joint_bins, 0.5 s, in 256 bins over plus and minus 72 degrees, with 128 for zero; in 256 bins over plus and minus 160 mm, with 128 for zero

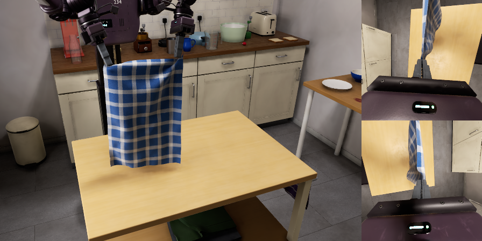R joints 120 23 -113 65 -67 28 46, 670 -120 1282, 29 26 -92, 95 0 31, 2. L joints 119 24 -112 65 -67 28 45, 670 127 1282, 29 -26 -92, -95 0 -30, 2. Torso joints 880. Base. Camera 1693 -272 1597, -82 33 -47, 37 93 0

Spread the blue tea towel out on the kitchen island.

117 134 130 139 134 118 131 3 117 135 130 139 135 118 132 4 128 128 128 128
